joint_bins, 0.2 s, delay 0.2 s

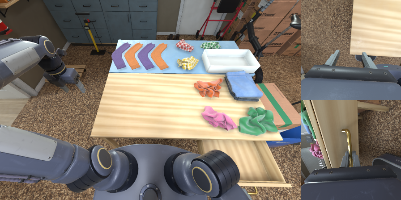R joints -22 -82 -128 84 1 58 -51, -17 -508 708, 87 0 -50, -50 0 -87, 10. L joints 26 5 11 99 -21 72 -10, 380 377 1072, 0 0 -100, -1 -100 0, 72. Torso joints 528. Base. Camera 40 1 1528, 54 2 -84, 3 -100 0

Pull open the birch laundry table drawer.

128 128 128 125 128 131 128 1 128 128 128 128 128 128 128 166 128 128 128 128
